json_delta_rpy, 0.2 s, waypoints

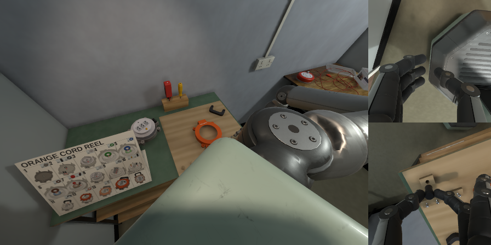R 117 -613 879, 5 5 -100, 64 76 7, 13, tips 0 -17 145, 23 85 143, 0 14 146, -23 81 144. L 121 283 435, 1 -1 -100, 1 -100 1, 13, tips 0 17 145, 23 -15 147, 0 -15 147, -23 -15 147. Base. Head -46 52. Camera 103 -56 1537, 43 -44 -79, -72 -70 0

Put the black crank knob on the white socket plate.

{"right": {"position": {"x": -0.3, "y": -0.3, "z": 12.0}, "rotation": {"roll": 0.0, "pitch": 0.1, "yaw": 0.0}, "grip": 0.00, "thumb": {"thumb_x": 0.0, "thumb_y": 8.6, "thumb_z": -2.9}, "index": {"index_x": 0.0, "index_y": 3.8, "index_z": -2.7}, "middle": {"middle_x": 0.0, "middle_y": -12.4, "middle_z": -4.7}, "ring": {"ring_x": 0.0, "ring_y": -3.0, "ring_z": 1.7}}, "left": {"position": {"x": 0.1, "y": 0.1, "z": -0.2}, "rotation": {"roll": -0.1, "pitch": 0.0, "yaw": 0.0}, "thumb": {"thumb_x": 0.0, "thumb_y": 0.4, "thumb_z": 0.1}, "index": {"index_x": 0.0, "index_y": -0.7, "index_z": 0.0}, "middle": {"middle_x": 0.0, "middle_y": -0.8, "middle_z": 0.0}, "ring": {"ring_x": 0.0, "ring_y": -0.7, "ring_z": 0.0}}, "base": {"forward": -0.1, "left": 0.0, "turn_left": 0.0}}
